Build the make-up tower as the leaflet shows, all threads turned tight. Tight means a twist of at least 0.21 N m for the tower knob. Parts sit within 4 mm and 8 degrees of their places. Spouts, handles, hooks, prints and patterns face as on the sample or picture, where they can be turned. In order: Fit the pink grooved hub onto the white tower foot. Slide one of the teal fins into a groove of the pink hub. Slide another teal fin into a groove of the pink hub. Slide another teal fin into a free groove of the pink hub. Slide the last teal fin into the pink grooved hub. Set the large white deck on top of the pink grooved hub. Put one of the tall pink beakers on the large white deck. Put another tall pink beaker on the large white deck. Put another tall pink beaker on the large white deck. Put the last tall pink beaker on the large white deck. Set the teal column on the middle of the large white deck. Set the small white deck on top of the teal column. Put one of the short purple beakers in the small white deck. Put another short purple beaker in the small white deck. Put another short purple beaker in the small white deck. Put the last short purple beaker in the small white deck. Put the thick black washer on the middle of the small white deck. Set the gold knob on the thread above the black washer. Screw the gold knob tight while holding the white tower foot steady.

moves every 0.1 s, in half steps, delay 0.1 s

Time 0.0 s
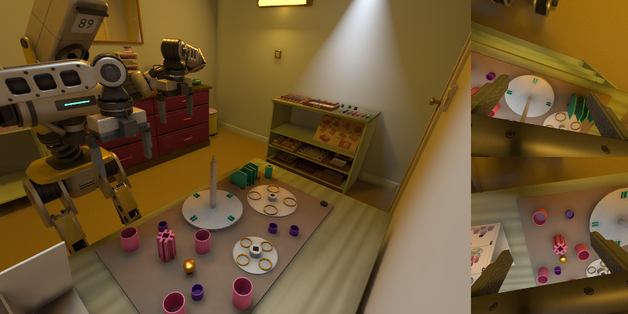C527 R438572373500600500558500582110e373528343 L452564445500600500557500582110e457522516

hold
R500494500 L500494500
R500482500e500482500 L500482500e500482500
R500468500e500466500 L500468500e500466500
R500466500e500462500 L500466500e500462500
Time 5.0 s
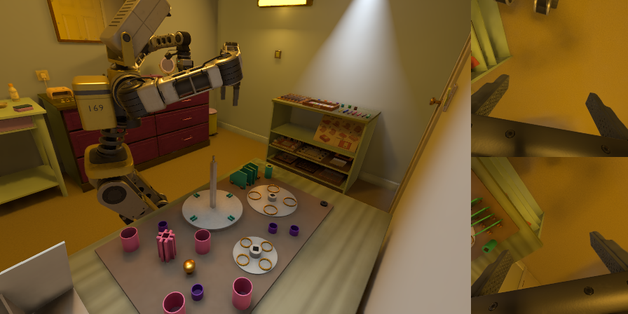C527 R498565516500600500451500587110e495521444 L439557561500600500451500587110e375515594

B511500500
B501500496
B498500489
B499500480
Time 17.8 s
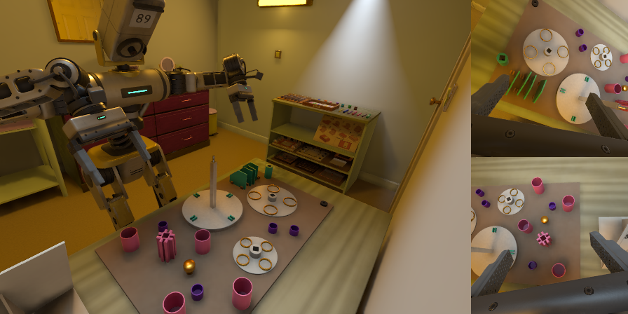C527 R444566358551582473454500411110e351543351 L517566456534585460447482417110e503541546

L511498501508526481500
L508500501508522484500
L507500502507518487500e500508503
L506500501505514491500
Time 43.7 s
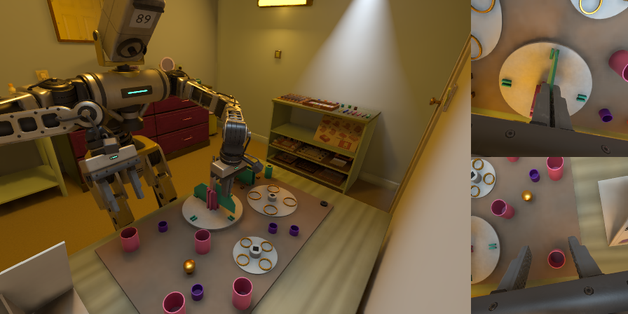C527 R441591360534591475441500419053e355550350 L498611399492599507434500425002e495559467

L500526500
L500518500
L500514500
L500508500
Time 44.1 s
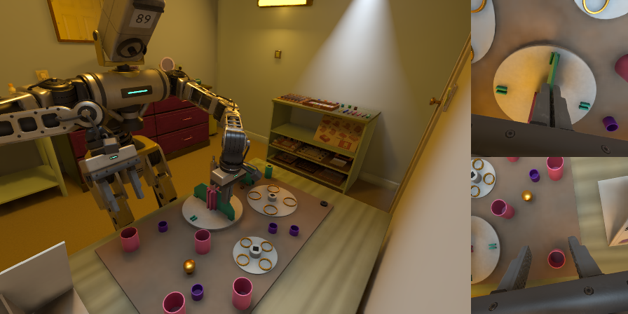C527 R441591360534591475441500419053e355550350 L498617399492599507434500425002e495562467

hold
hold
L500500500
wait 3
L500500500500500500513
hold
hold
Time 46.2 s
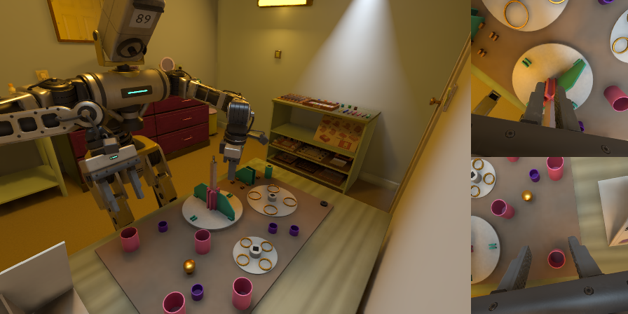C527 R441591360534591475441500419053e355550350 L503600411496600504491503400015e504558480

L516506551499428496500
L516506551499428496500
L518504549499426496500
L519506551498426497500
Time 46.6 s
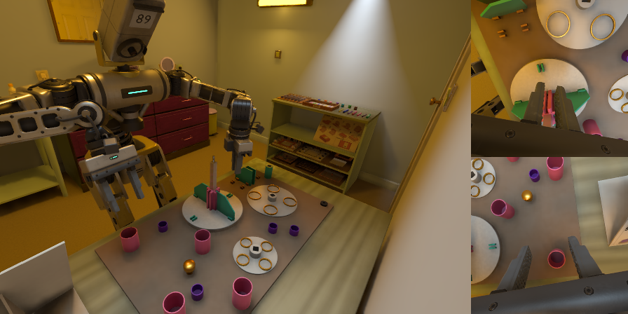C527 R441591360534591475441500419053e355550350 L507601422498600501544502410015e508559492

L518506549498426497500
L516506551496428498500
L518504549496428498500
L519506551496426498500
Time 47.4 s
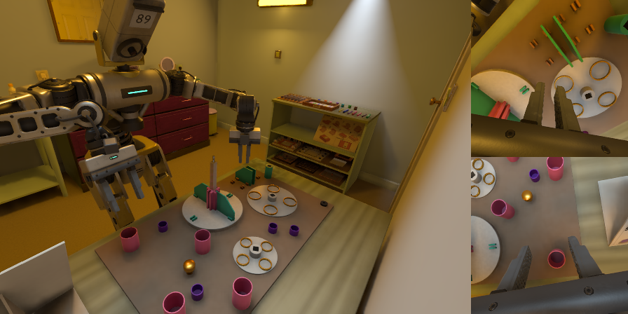C527 R441591360534591475441500419053e355550350 L514603444504600496600496499015e510563517

L518510549493428500500e490504556
L515512546493434500500
L513518540496444501500
L510520530496458501500
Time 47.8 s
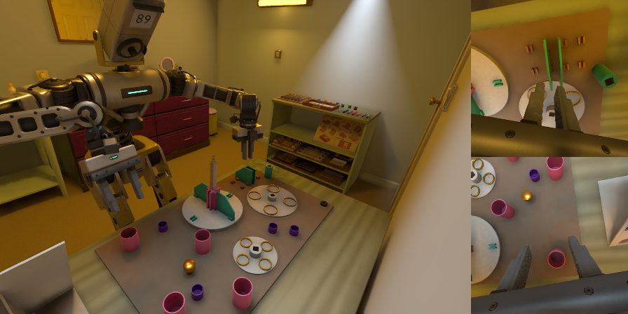C527 R441591360534591475441500419053e355550350 L518605454506600493587498550015e507564529

L505522516498474501500
L503518508498488501500
L501510502
hold
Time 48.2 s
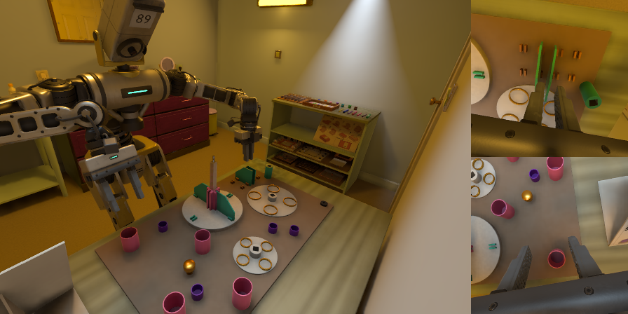C527 R441591360534591475441500419053e355550350 L520609459507599492574500568015e506565534

hold
L500514500
L502528499
L500542500
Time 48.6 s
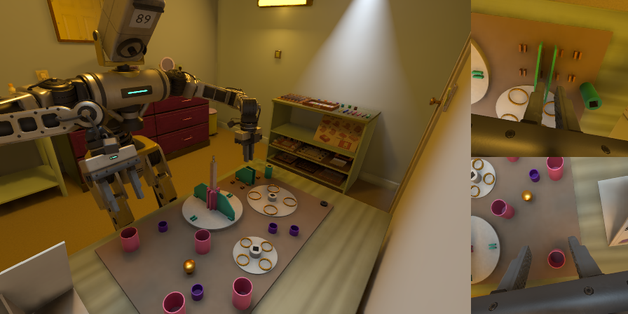C527 R441591360534591475441500419053e355550350 L520610459507599492574500568015e505565534

L500548500
L500538500
L500524500
L500512500
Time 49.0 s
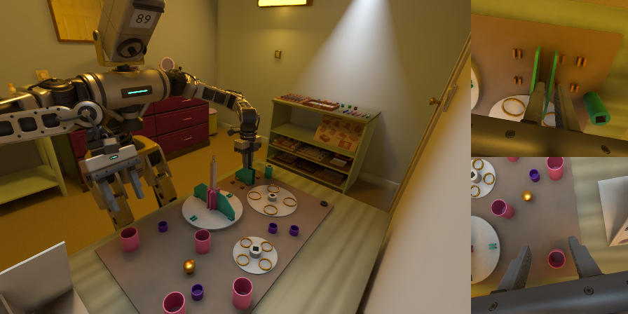C527 R441591360534591475441500419053e355550350 L520619459507599492574500568015e504568534

hold
hold
L500500500500500500485
hold
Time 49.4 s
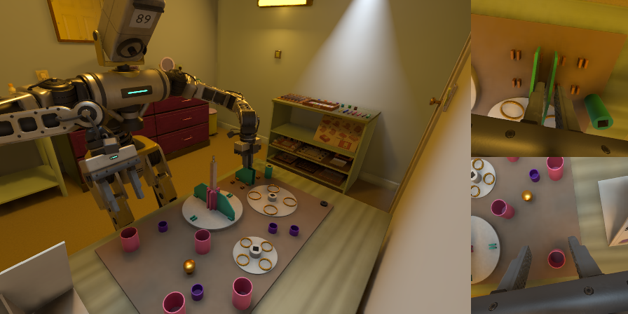C527 R441591360534591475441500419053e355550350 L520621459507599492574500568015e504569534

hold
hold
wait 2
L500484500500502500500
L502462499500504500500
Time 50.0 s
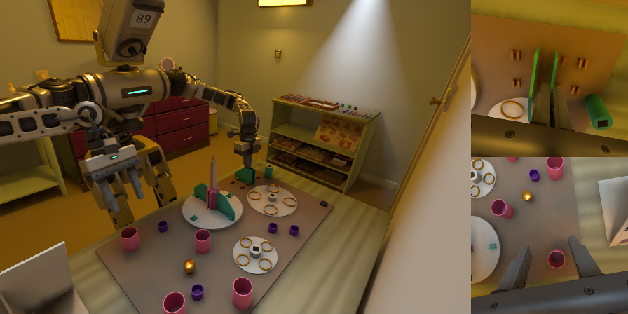C527 R441591360534591475441500419053e355550350 L520621459507599492574500568002e504569534

L502438499500508500500
L499420498500512500500
L493408490500522500500
L489402479500532500500
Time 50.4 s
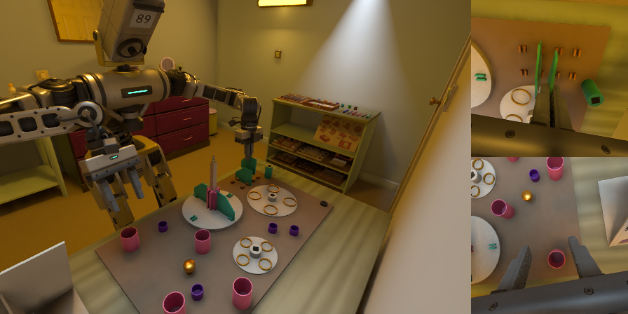C527 R441591360534591475441500419053e355550350 L520606458506599491579500562002e506565534

L477416457500548500500e519472450
L466436440500562500500e520472437
L459466431502572499500e517468434
L457488425500574500500e512480433
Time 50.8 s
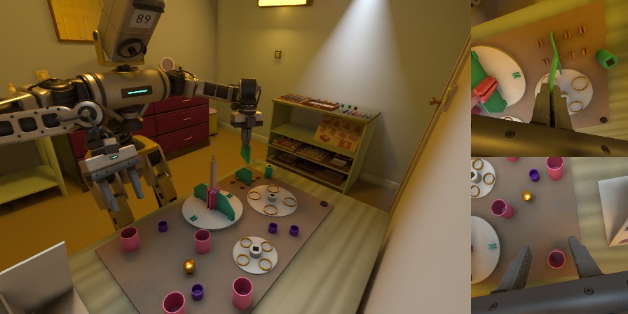C527 R441591360534591475441500420053e355550350 L514590448503599489596500526002e510559524

L455500421500574500500
L455504421500574500500
L457506425500572500500
L460510432498566501500
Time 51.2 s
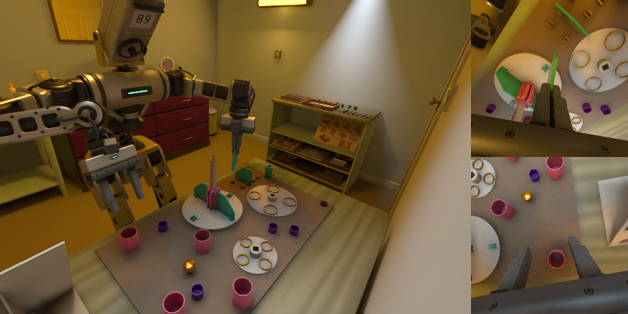C527 R441591360534591475441500419053e355550350 L504590431497599491596500471002e511556507

L466514443497556500500
L474518457499544498500
L485520474500526500500
L492520486500514500500
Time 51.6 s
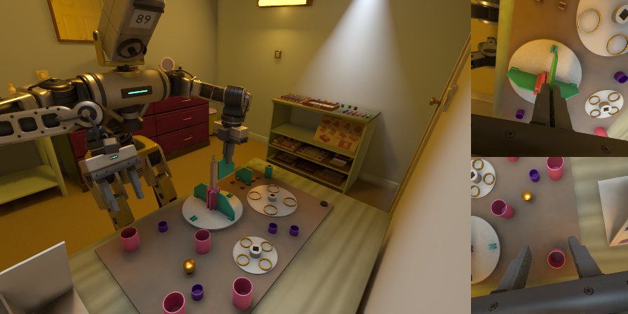C527 R441591360534591475441500419053e355550350 L498593420493599492578500437002e509557494

L498514494
hold
hold
hold
L500508500
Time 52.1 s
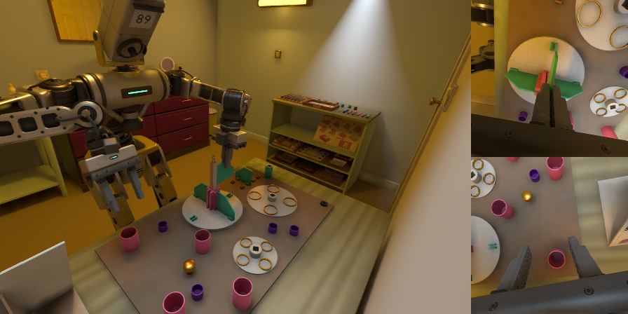C527 R441591360534591475441500419053e355550350 L497595419493599492575500434002e508559493

L500516500
L501518502
L500516500
L498520501
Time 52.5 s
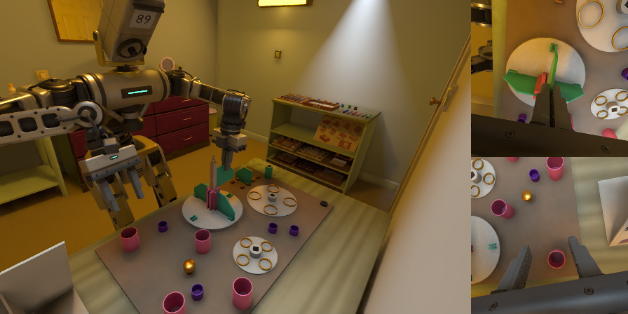C527 R441591360534591475441500419053e355550350 L497598419493599492575500434002e508560493

L500530500
L500544500
L500552500
L500552500
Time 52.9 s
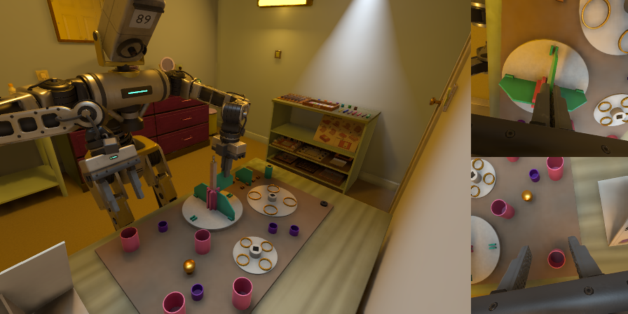C527 R441591360534591475441500419053e355550350 L497606419493599492575500434002e508563494

L500544500
L501534502
L500524500
L500516500
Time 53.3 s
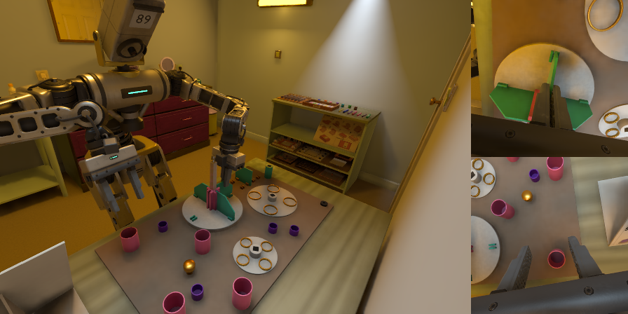C527 R441591360534591475441500419053e355550350 L497615419493599492575500434002e506568495

L500512500e501498502
L500508500
hold
hold
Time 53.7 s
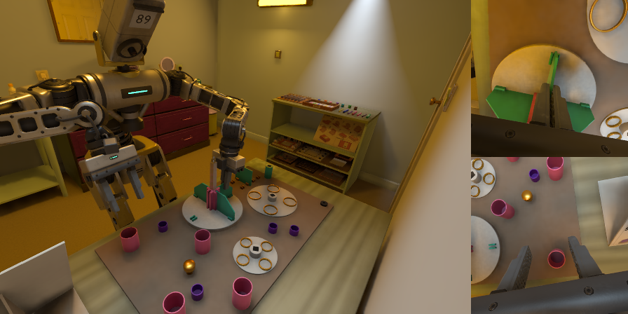C527 R441591360534591475441500419053e355550350 L497617419493599492575500434002e506568495

L500500500500500500513
hold
hold
hold
L500490500500498500500
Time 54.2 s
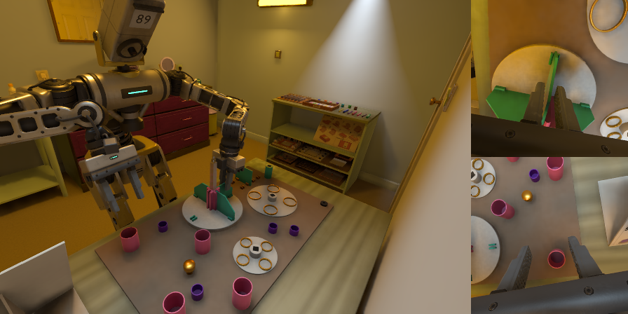C527 R441591360534591475441500419053e355550350 L497617419493599492575500434015e506568495

L502474503500496500500
L506458511500486500500
L513448523500470500500
L519452538500452500500
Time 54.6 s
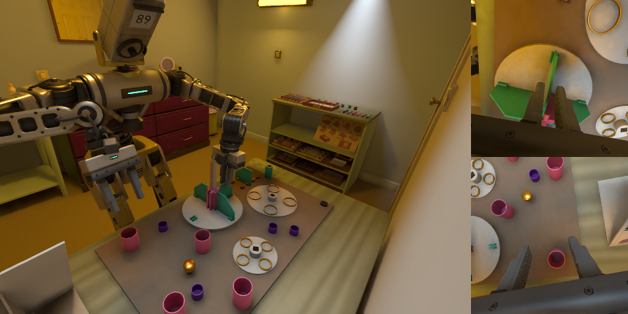C527 R441591360534591475441500419053e355550350 L498612420493599492579500438015e507566496

L526468550500436500500
L530484558500428500500
L532494561501424502500
L533500563501422502500
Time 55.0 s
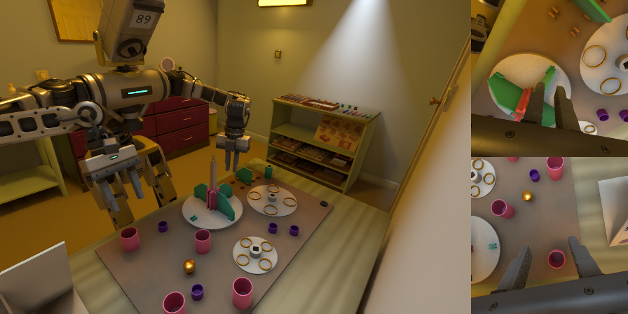C527 R441591360534591475441500419053e355550350 L503604430498599489598500478015e509564507

L530502562500422500500
L529502561500424500503e496494561
L529502561500424500500
L528508556500430500500
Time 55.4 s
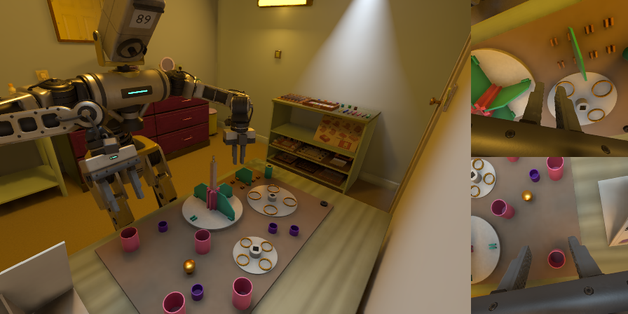C527 R441590360534591475441500419053e355550350 L510604444504599490594500535018e509564520

L524514547501442502500
L517518535501458502500
L510522520502474499500
L505518509502488499500
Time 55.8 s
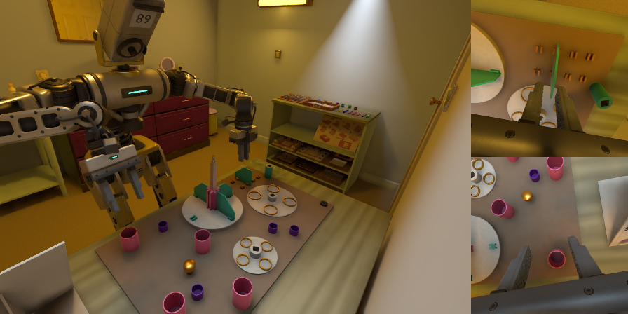C527 R441591360534591475441500419053e355550350 L515607454507599492570501572018e507564529

hold
hold
hold
L502514499
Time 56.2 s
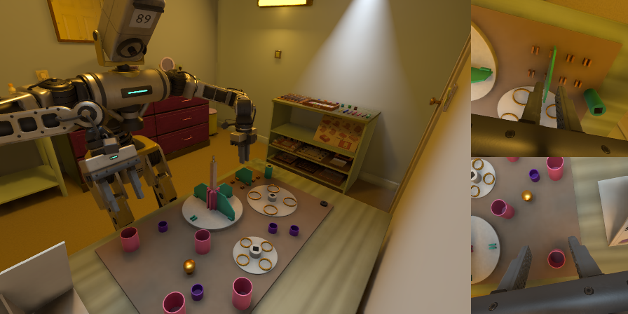C527 R441591360534591475441500419053e355550350 L515609455508599494566500575018e507565530

L502528499
L500542500
L500546500
L500540500
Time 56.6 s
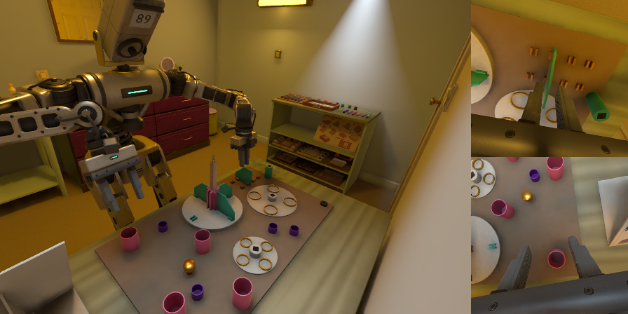C527 R441591360534591475441500419053e355550350 L516615455508599494566500575018e506567530

L500526500
L500512500
hold
hold
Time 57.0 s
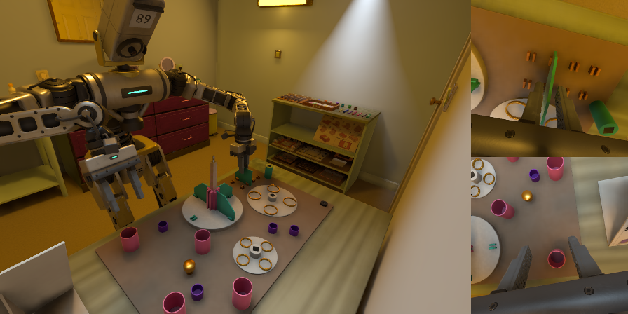C527 R441591360534591475441500419053e355550350 L516621455508599494566500575018e505569531

L500500500498500501482
hold
hold
hold
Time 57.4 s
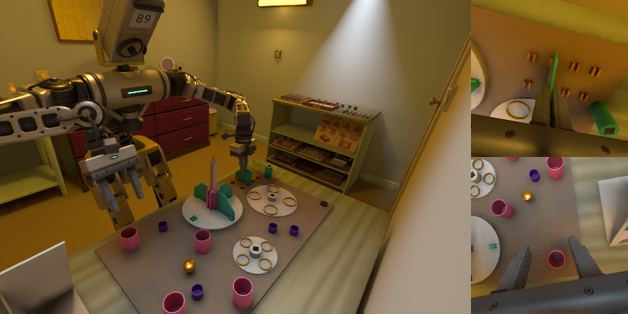C527 R441591360534591475441500419053e355550350 L515621455507599493566501575002e505569531

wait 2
L499484498
L499464496500498500500
L502442486500492500500
L501430472500488500500
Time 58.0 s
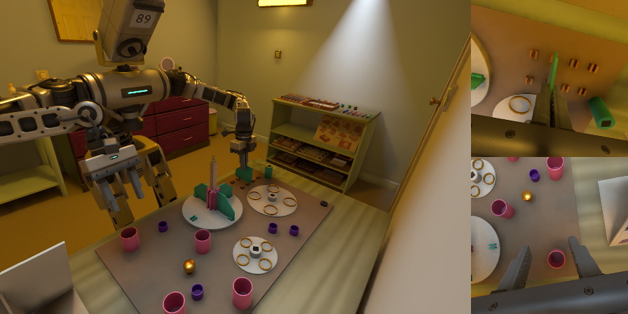C527 R441591360534591475441500419053e355550350 L515617455508599493565500576002e506568531

L499428450500478500500e518480438
L499434427500470500500e518478415
L500452412500464500500
L500468402500460500500
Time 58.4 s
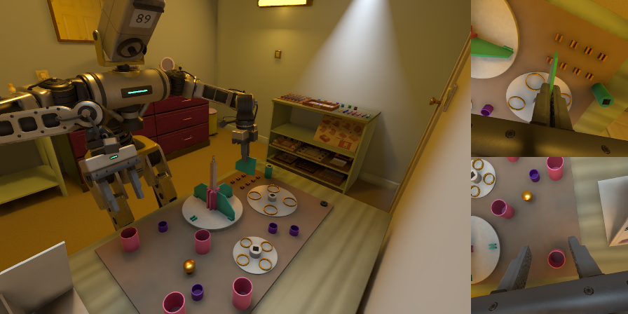C527 R441590360534591475441500420053e355550350 L516601442509599494550501587002e509564518

L499478397500458500500e497472391
L498482396499456498500e490464392
L498482396499456498500e478470393
L493484396499458498500
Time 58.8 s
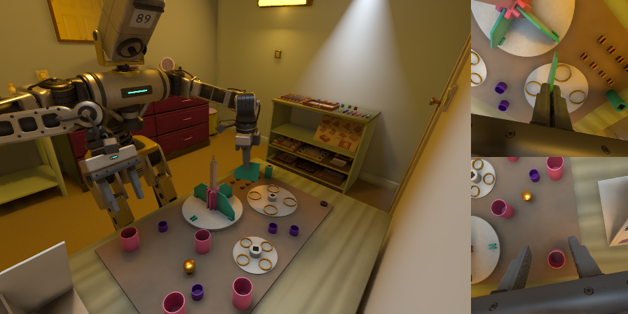C527 R441591360534591475441500420053e355550350 L515596420510600498520500598002e509559494

L483482397499458498500
L473482400499456498500
L458482406499456498500
L445484416499458498500
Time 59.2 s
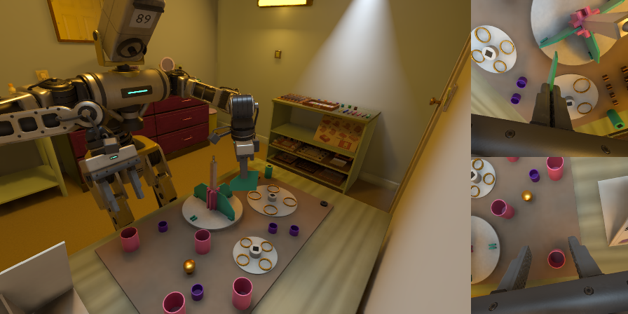C527 R441591360534591475441500420053e355550350 L511592398510599502487500599002e499553470

L428484432497458500500
L413482449497458500500
L405480475500456500500e463490468
L404480500500454500500e491488492
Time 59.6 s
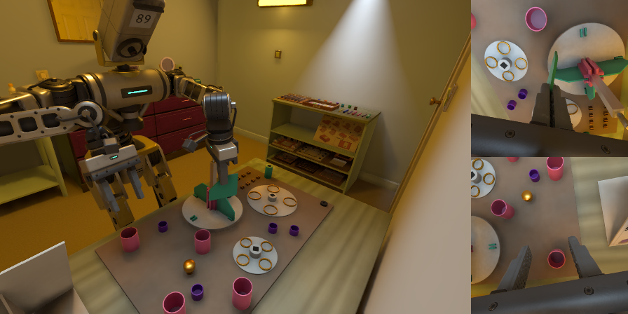C527 R441591360534591475441500419053e355550350 L494588385509599504456500590002e484549454

L425486540500454500500e532490526
L451496571498456501500e560492552
L476522567500468503500e556494553
L489546544501480502500e533508533
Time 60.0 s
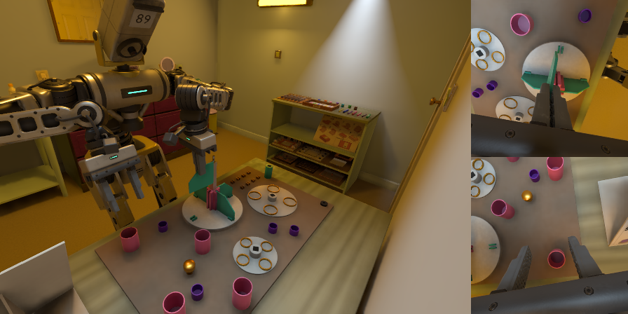C527 R441590360534591475441500419053e355550350 L479586394508599506430502571002e489546458

L496548521501490502500e516516518
L499534508501496502500e506516508
L500516503
hold
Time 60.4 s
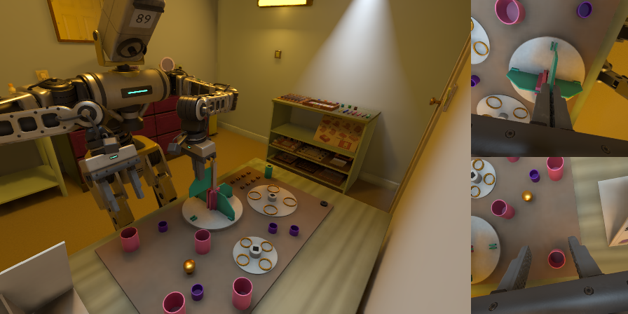C527 R441590360534591475441500419053e355550350 L478595398507599507425500566002e494548463

hold
hold
L502508499
L502516499
L501518502
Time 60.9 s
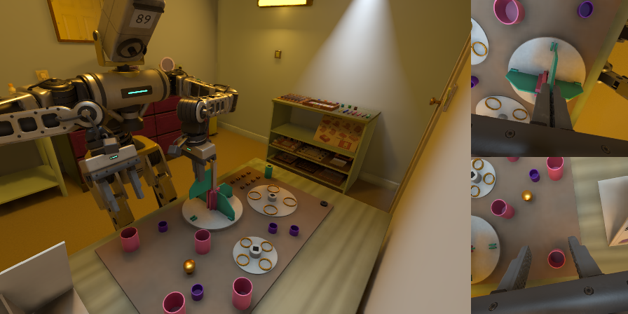C527 R441591360534591475441500419053e355550350 L478596398507599507425500566002e494549463

L501516502
L500518500
L500524500
L500538500
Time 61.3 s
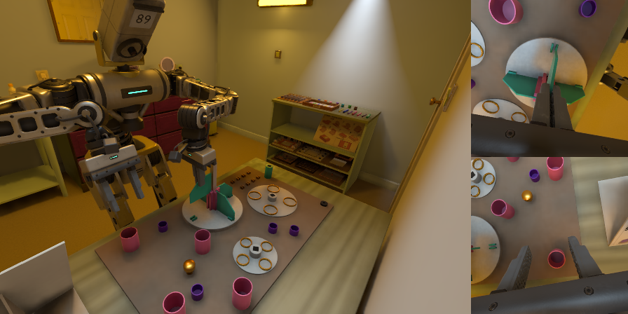C527 R441591360534591475441500419053e355550350 L478600398507599507425500566002e494552463

L500550500
L500554500
L502548499
L500538500
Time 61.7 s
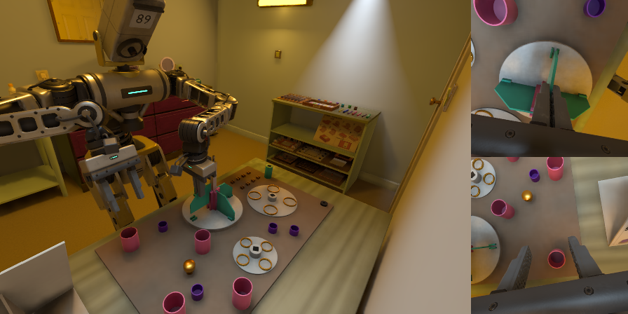C527 R441591360534591475441500419053e355550350 L479611398507599508425500566002e493557463

L500526500
L500518500
L500514500
hold
